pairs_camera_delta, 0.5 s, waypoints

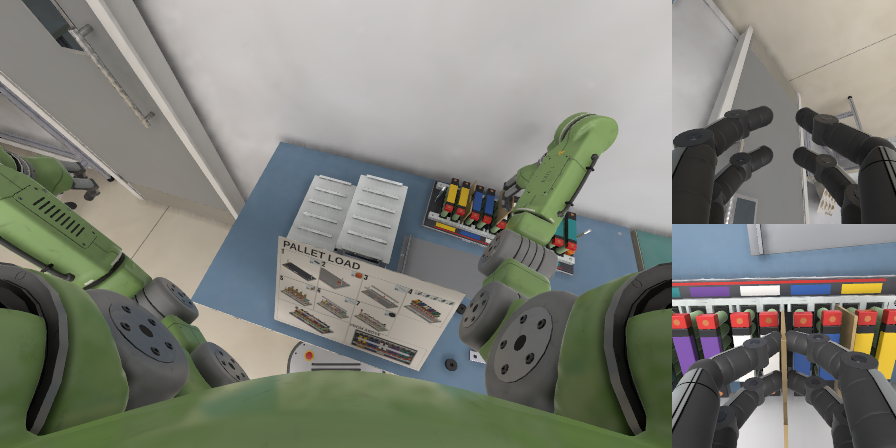R 501 -59 764, 0 48 88, -93 -32 18, 0, tips 18 -6 146, 18 7 146, -18 7 146, -18 -6 146. L -519 -60 531, -32 7 94, -76 57 -30, 17, tips 18 16 146, 18 -17 147, -18 -17 146, -18 16 146. Base. Head 0 62. Camera 824, 0 -47 -88

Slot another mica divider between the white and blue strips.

R: position x=-2 y=+20 z=+46 rotation rx=+0.8 ry=+0.1 rz=+0.0 thumb thumb_x=+0 thumb_y=+27 thumb_z=-18 index index_x=+0 index_y=-39 index_z=-30 middle middle_x=+0 middle_y=-41 middle_z=-31 ring ring_x=+0 ring_y=+40 ring_z=-30 | L: position x=+0 y=+1 z=-1 grip=+1 thumb thumb_x=+0 thumb_y=+0 thumb_z=+0 index index_x=+0 index_y=+0 index_z=+0 middle middle_x=+0 middle_y=+0 middle_z=+0 ring ring_x=+0 ring_y=+0 ring_z=+0 | base forward=+0 left=+0 turn_left=+0.0 | head pan=+0.1 tilt=-0.1
